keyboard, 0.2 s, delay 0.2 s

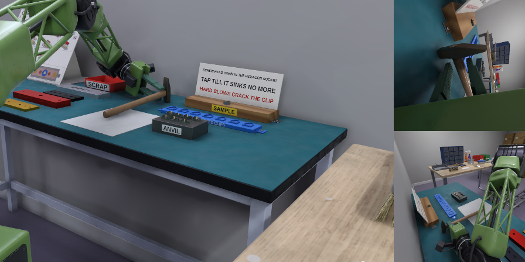R -105 305 1367, 77 34 -54, 22 -94 -27, 30. Camera 338, 1 30 95, 100 -5 0

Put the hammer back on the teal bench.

> f1 x30
